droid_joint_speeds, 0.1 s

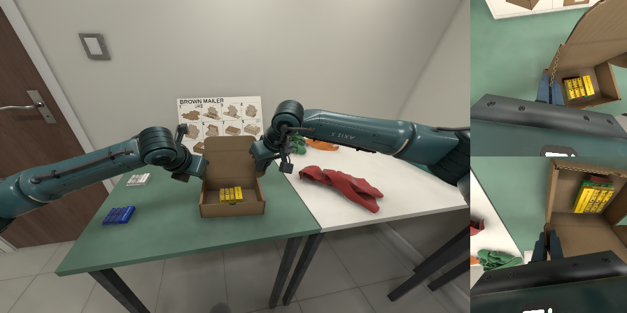R joints 99 39 -90 102 -99 78 46, 531 -126 124, 39 11 -92, -32 95 -2, 8. L joints 82 37 -75 113 57 -79 53, 523 77 118, 58 -22 -78, -37 -93 -1, 2. Torso joints 244. Base. Camera 119 -7 424, 85 -6 -52, -8 -100 0

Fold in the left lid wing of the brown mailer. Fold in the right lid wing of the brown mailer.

[-0.01, -0.16, -0.09, 0.28, -0.55, 0.18, 1.51, 0.92, -0.03, -0.44, -0.18, 0.12, -0.76, -0.70, 1.29, 1.00, 0.000, 0.000, 0.000, 0.00]
